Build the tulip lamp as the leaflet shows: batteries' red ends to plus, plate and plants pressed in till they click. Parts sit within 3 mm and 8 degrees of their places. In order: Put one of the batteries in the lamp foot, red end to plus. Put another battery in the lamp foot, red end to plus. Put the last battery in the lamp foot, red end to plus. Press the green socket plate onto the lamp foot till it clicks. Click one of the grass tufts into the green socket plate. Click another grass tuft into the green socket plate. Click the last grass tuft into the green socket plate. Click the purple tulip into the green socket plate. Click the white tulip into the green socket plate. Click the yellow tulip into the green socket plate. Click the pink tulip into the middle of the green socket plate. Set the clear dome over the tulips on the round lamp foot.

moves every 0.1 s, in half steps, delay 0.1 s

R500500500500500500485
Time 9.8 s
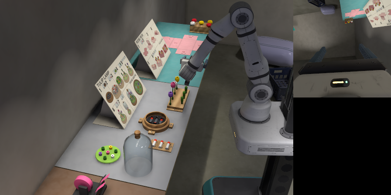C534 R564725677529517594405497530110e602639617

R500508494494502500500
R497522486482504503470
R492538473467508504500
R486552456455510506470
R473558440447506511500
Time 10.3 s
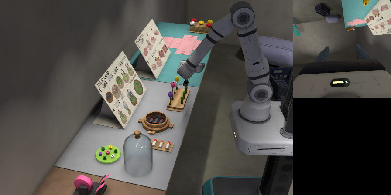C534 R563731673533533588406501534081e603638616

R459558426440504516473
R446550413437500521500
R433542406439496525476
R423528403442494528500
R414514402445492531483
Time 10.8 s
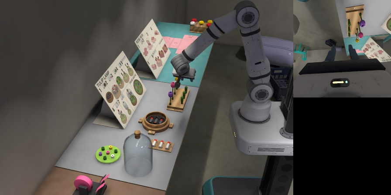C534 R550744651523579557406503533037e607637615

R410498403451492533500
R407486407456490536500
R408472413459490539500
R409460417463490539500
R414454425467492536500
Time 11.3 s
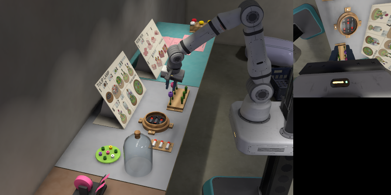C534 R525741626490598520405485527024e611636614

R425452436474494533500
R443458455480496527500
R461468470486496520500
R477482485492498512500
R492492495
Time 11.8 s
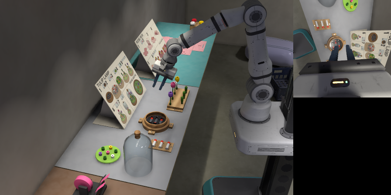C534 R509731612466594500409468527024e614635613

hold
hold
hold
R500504500
R500512500e500512500
R500524500e500526500
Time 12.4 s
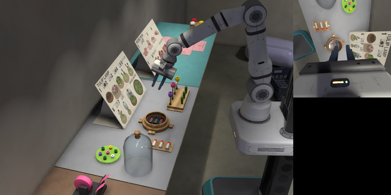C534 R508731612466594500410467527024e614635613

R500534500e500536500
R500542500e498540501
R500552500e496542500
R500548500e497542499
R502542499e500542500
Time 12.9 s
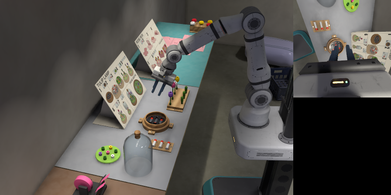C534 R508741612466594500410467527024e613644613

R502538499e502542499
R500540500e500542500
R500542500e500542500
R500542500e500542500
R500542500e500542500
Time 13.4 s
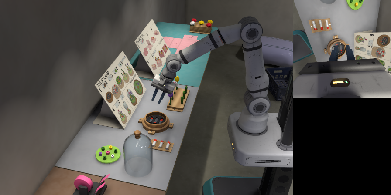C534 R508753612466594500410467527024e613655613

R500542500e500542500
R500542500e500542500
R500540500e502542499
R500540500e502542499
R500542500e500542500
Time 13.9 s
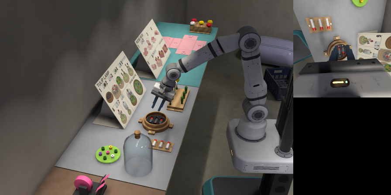C534 R508765612466594500410467527024e613667613

R500540500e500542500
R500540500e502542499
R501534502e504542500
R501526502e506536500
R500514500e504522500
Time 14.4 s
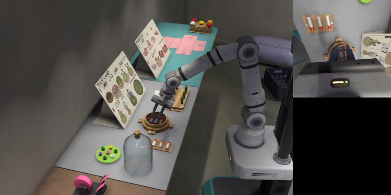C534 R508776612466594500410467527024e614680613

hold
hold
hold
hold
hold
R500488489500500496500
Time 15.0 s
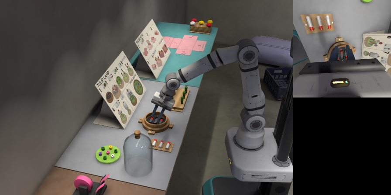C534 R508777612466594500410467527024e614681613

R500480477500500489500
R497496458499500481500
R495522442500500472500
R494544432501500470500
R494558434500500470500
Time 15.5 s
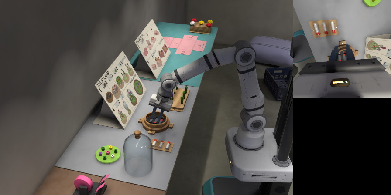C534 R508777604479598500406479528024e607683611

R496566444499500475500
R497566456499500479500
R499552475500500487500
R500536489
R501518497
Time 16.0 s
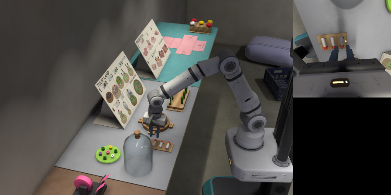C534 R507793590500600500404500528024e590691605

hold
R500500500
hold
R500502500
R500516500
R500532500
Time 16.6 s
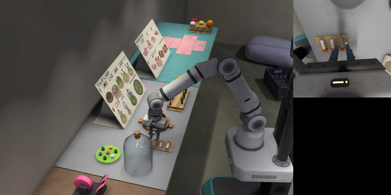C534 R507796590500600500404500528024e589692604

R499538498
R500532500
R502518499
hold
hold
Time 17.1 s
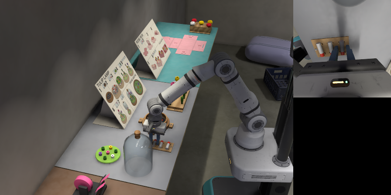C534 R507803590500600500404500528024e585694604

R498498501500498500476
hold
R500500500
hold
hold
